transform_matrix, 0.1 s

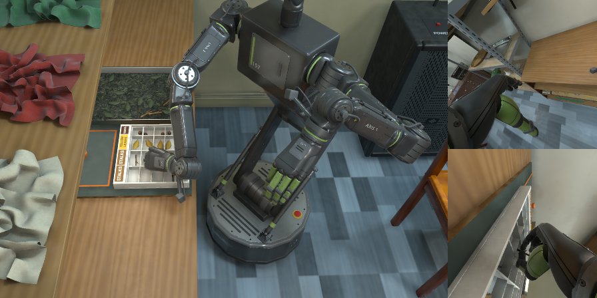R 495 -106 41, -49 -59 -64, 74 -67 6, 0, tips 17 37 106, 19 53 107, 7 44 66, -10 41 60, -21 40 54. L 463 376 384, 0 0 -100, -100 0 0, 96, tips 15 12 123, 21 -106 124, 4 -106 125, -13 -107 122, -28 -104 102. Base. Camera 1019 697 1231, -47 -44 -77, -72 69 5
right matrix: 0.469 0.737 -0.486 0.495 0.445 -0.673 -0.591 -0.106 -0.763 0.061 -0.644 0.041; gripper: 0.000; thumb: 0.017 0.037 0.106; index: 0.019 0.053 0.107; middle: 0.007 0.044 0.066; ring: -0.010 0.041 0.060; little: -0.021 0.040 0.054
left matrix: 0.001 -1.000 -0.003 0.463 -1.000 -0.001 0.000 0.376 0.000 0.003 -1.000 0.384; gripper: 0.096; thumb: 0.015 0.012 0.123; index: 0.021 -0.106 0.124; middle: 0.004 -0.106 0.125; ring: -0.013 -0.107 0.122; little: -0.028 -0.104 0.102
base: 0.000 0.000 0.000

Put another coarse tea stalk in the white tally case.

right thumb: 0.017 0.033 0.106; index: 0.019 0.056 0.107; ring: -0.010 0.042 0.059
left matrix: 0.001 -1.000 -0.004 0.463 -1.000 -0.001 0.001 0.376 -0.001 0.004 -1.000 0.384
